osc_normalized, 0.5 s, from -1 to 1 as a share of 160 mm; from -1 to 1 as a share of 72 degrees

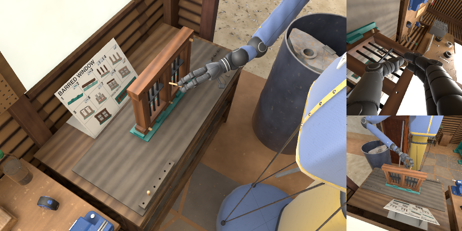R 615 -121 306, 66 70 -27, -11 44 89, 2, tips 0 -12 177, 15 8 177, -15 16 179. Base. Camera 345 604 1239, 22 -51 -83, -91 -41 0

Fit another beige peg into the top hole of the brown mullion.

[0.104, -0.350, 0.069, -0.024, -0.154, -0.034, 1.00, 0.000, 0.000, 0.000, 0.000, 0.000, 0.000, 0.000, 0.000, 0.000, 0.000, 0.000, 0.000]
